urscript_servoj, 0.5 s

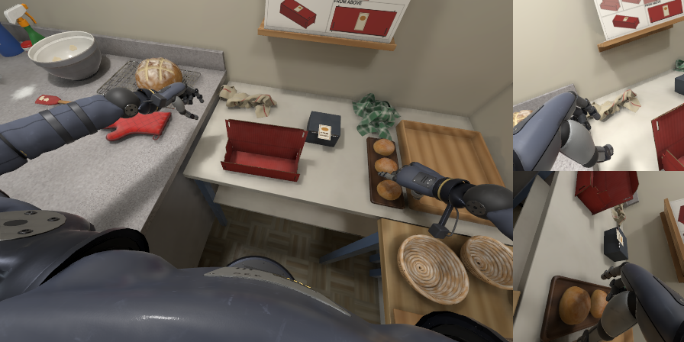R joints 19 79 -44 112 65 -26 -34, 485 -357 86, 40 -22 -89, 51 86 1, 72, tips 15 -12 123, 15 105 123, 6 43 74, -10 40 66, -21 39 60. L joints 36 76 -51 104 71 -18 30, 571 327 181, 29 -42 -86, -94 4 -34, 29, tips 15 -16 125, 15 -77 125, 6 -44 74, -10 -40 66, -21 -39 60. Torso joints 781. Base. Camera 116 15 636, 49 12 -86, 23 -97 0
servoj([0.3235, 1.3769, -0.7746, 1.9543, 1.1431, -0.4539, -0.5961]) # right
rq_move(65) # right
set_thumb([0.015, -0.012, 0.123]) # right
set_index([0.015, 0.105, 0.123]) # right
set_middle([0.006, 0.043, 0.074]) # right
set_ring([-0.010, 0.040, 0.066]) # right
set_little([-0.021, 0.039, 0.060]) # right
servoj([0.6256, 1.3236, -0.8933, 1.8220, 1.2458, -0.3131, 0.5239]) # left
rq_move(177) # left
set_thumb([0.015, -0.016, 0.125]) # left
set_index([0.015, -0.077, 0.125]) # left
set_middle([0.006, -0.044, 0.074]) # left
set_ring([-0.010, -0.040, 0.066]) # left
set_little([-0.021, -0.039, 0.060]) # left
set_torso([0.781])
set_base([0.000, 0.000, 0.0000])

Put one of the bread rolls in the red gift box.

rq_move(66) # right
set_thumb([0.015, -0.012, 0.124]) # right
set_index([0.015, 0.105, 0.124]) # right
set_ring([-0.010, 0.040, 0.065]) # right
servoj([0.6077, 1.3835, -0.9279, 1.8578, 1.5304, -0.4157, 0.4000]) # left
rq_move(176) # left
set_ring([-0.010, -0.039, 0.066]) # left
set_base([0.000, 0.000, 0.0002])
